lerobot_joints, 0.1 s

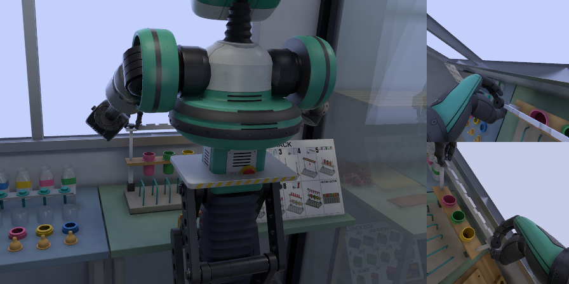R joints 50 35 -49 89 49 -66 11, 570 -127 291, 1 -1 -100, 88 47 0, 26, tips 15 26 124, 24 67 126, 7 67 125, -10 40 66, -21 39 60. L joints 47 17 -42 82 5 -105 79, 569 172 290, 0 -1 -100, -63 -78 1, 27, tips 15 -23 125, 24 -65 126, 6 -67 125, -10 -40 66, -22 -39 59. Torso joints 441. Base. Camera -945 391 724, 89 -33 -31, -32 -94 6
{"right_j1.pos": 49.9, "right_j2.pos": 34.9, "right_j3.pos": -48.8, "right_j4.pos": 89.2, "right_j5.pos": 49.3, "right_j6.pos": -66.3, "right_j7.pos": 11.3, "right_grip.pos": 27, "right_thumb_x.pos": 14.8, "right_thumb_y.pos": 26.3, "right_thumb_z.pos": 124.3, "right_index_x.pos": 24.1, "right_index_y.pos": 66.8, "right_index_z.pos": 125.6, "right_middle_x.pos": 6.5, "right_middle_y.pos": 66.9, "right_middle_z.pos": 124.8, "right_ring_x.pos": -9.6, "right_ring_y.pos": 40.3, "right_ring_z.pos": 66.2, "right_little_x.pos": -21.1, "right_little_y.pos": 38.8, "right_little_z.pos": 59.6, "left_j1.pos": 47.4, "left_j2.pos": 17.0, "left_j3.pos": -42.2, "left_j4.pos": 82.5, "left_j5.pos": 4.7, "left_j6.pos": -105.2, "left_j7.pos": 79.1, "left_grip.pos": 29, "left_thumb_x.pos": 14.5, "left_thumb_y.pos": -23.4, "left_thumb_z.pos": 124.7, "left_index_x.pos": 23.6, "left_index_y.pos": -65.2, "left_index_z.pos": 125.6, "left_middle_x.pos": 6.3, "left_middle_y.pos": -66.6, "left_middle_z.pos": 124.8, "left_ring_x.pos": -9.6, "left_ring_y.pos": -40.1, "left_ring_z.pos": 65.7, "left_little_x.pos": -21.5, "left_little_y.pos": -39.3, "left_little_z.pos": 59.5, "t1.pos": 440.9, "forward.pos": 0.0, "left.pos": 0.0, "turn_left.pos": 0.0}

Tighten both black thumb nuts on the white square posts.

{"right_j1.pos": 49.0, "right_j2.pos": 32.6, "right_j3.pos": -49.5, "right_j4.pos": 92.2, "right_j5.pos": 35.9, "right_j6.pos": -72.6, "right_j7.pos": 32.1, "right_grip.pos": 8, "right_thumb_x.pos": 15.8, "right_thumb_y.pos": 33.3, "right_thumb_z.pos": 122.3, "right_index_x.pos": 23.1, "right_index_y.pos": 62.7, "right_index_z.pos": 124.3, "right_middle_x.pos": 6.6, "right_middle_y.pos": 64.6, "right_middle_z.pos": 123.9, "right_ring_x.pos": -9.6, "right_ring_y.pos": 40.2, "right_ring_z.pos": 63.2, "right_little_x.pos": -21.1, "right_little_y.pos": 38.8, "right_little_z.pos": 58.2, "left_j1.pos": 44.7, "left_j2.pos": 22.8, "left_j3.pos": -41.8, "left_j4.pos": 89.1, "left_j5.pos": 10.3, "left_j6.pos": -96.9, "left_j7.pos": 67.2, "left_grip.pos": 0, "left_thumb_x.pos": 17.2, "left_thumb_y.pos": -49.0, "left_thumb_z.pos": 116.6, "left_index_x.pos": 22.0, "left_index_y.pos": -54.5, "left_index_z.pos": 121.5, "left_middle_x.pos": 5.8, "left_middle_y.pos": -57.1, "left_middle_z.pos": 120.7, "left_ring_x.pos": -9.5, "left_ring_y.pos": -40.1, "left_ring_z.pos": 62.7, "left_little_x.pos": -21.0, "left_little_y.pos": -39.3, "left_little_z.pos": 56.5, "t1.pos": 440.8, "forward.pos": 0.0, "left.pos": 0.1, "turn_left.pos": 0.0}
